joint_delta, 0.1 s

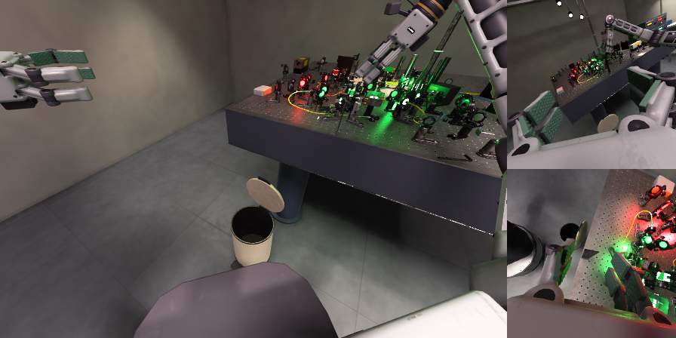R joints 100 64 -57 69 -81 106 -35, 611 -495 1115, 35 37 -86, 74 -67 0, 64. L joints 45 41 -1 109 -68 72 -30, 546 193 1157, 29 -96 -7, -96 -28 -8, 112. Torso joints 141. Camera 108 -21 1236, 74 -18 -64, -24 -97 0

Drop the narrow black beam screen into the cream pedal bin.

R450531511543534439506500
